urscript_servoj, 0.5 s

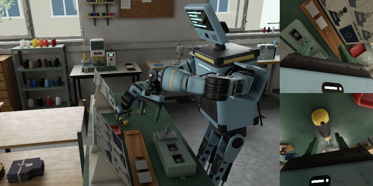R joints 74 17 -77 60 -141 90 109, 597 -235 880, 21 -44 -87, 91 42 1, 56. L joints 113 44 -100 104 85 -85 -78, 494 229 1101, 23 10 -97, 65 -75 8, 84. Torso joints 511. Base. Camera 711 1286 1619, -15 -93 -34, -99 17 -2
servoj([1.2833, 0.3029, -1.3487, 1.0419, -2.4651, 1.5729, 1.8942]) # right
rq_move(125) # right
servoj([1.9750, 0.7597, -1.7454, 1.8236, 1.4862, -1.4903, -1.3564]) # left
rq_move(59) # left
set_torso([0.511])
set_base([0.000, 0.000, 0.0000])

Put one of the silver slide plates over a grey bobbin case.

servoj([1.3696, 0.5104, -1.3384, 1.4122, -2.3551, 1.7695, 1.9561]) # right
servoj([1.8625, 0.8570, -1.8906, 1.9301, 1.0883, -1.2309, -1.5036]) # left
